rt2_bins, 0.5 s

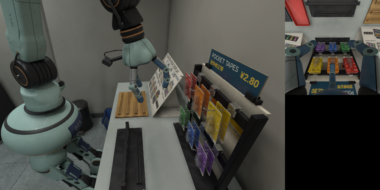R 433 -185 321, 24 0 -97, 49 86 12, 90, tips 0 -53 146, 46 26 147, -46 26 147. Base. Camera 400 -563 530, 3 85 -53, 100 -5 -2

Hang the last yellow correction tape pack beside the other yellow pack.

1 128 128 128 128 128 128 93 128 128 128 128 128 128 128 128 128 128 128 128
